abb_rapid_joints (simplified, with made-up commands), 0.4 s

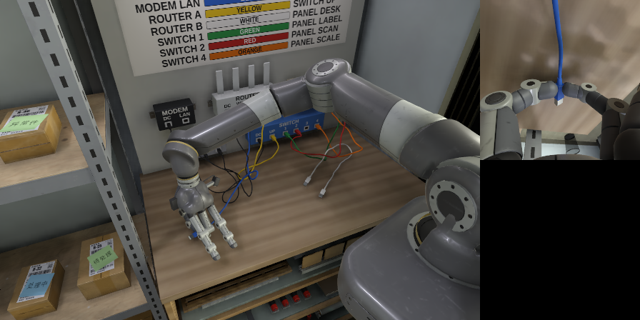R joints 20 85 67 89 -97 82 -149, 572 231 15, -17 5 -98, -98 -15 16, 5, tips 0 -16 158, 30 125 157, 0 13 160, -30 125 157. Torso joints 883. Base. Camera 2 438 711, 68 -44 -59, -56 -82 -4
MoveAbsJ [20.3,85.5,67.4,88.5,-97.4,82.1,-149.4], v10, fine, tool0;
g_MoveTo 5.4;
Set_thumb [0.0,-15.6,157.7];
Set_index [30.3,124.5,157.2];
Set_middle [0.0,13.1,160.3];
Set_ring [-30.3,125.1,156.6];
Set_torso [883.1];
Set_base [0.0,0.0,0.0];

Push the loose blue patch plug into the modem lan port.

MoveAbsJ [20.2,85.6,67.3,88.6,-97.5,81.9,-149.3], v10, fine, tool0;
g_MoveTo 0.0;
Set_thumb [0.0,-1.3,148.0];
Set_index [30.3,126.3,155.7];
Set_middle [0.0,-9.4,144.9];
Set_ring [-30.3,126.9,154.8];
